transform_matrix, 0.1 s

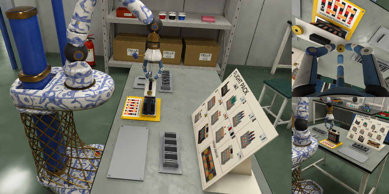R 431 5 148, 0 -10 -99, 14 98 -10, 30, tips 0 -23 146, 20 12 146, -20 12 146. Base. Camera 439 -1007 658, -3 85 -53, 100 6 4
matrix: -0.990 0.142 -0.003 0.431 0.141 0.985 -0.101 0.005 -0.011 -0.100 -0.995 0.148; gripper: 0.030; thumb: 0.000 -0.023 0.146; index: 0.020 0.012 0.146; middle: -0.020 0.012 0.146
base: 0.000 0.000 0.000

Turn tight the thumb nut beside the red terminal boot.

matrix: -0.930 -0.368 -0.003 0.431 -0.365 0.925 -0.104 0.005 0.041 -0.096 -0.995 0.148; thumb: 0.000 -0.024 0.146
